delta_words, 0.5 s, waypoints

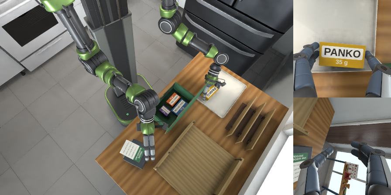R 15 730 61, 7 38 -92, 3 -92 -38, 45, tips 0 -32 146, 12 30 147, -12 30 147. L 416 966 462, 25 93 -28, -74 0 -67, 113, tips 0 65 146, 12 -64 147, -12 -65 147. Base. Camera 993, 0 92 40, 100 0 0

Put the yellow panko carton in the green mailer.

R tipaway 0 open 1t500500500i500501500m500501500 L right 0 close 26t500487501i500509501m500509501 B500500500
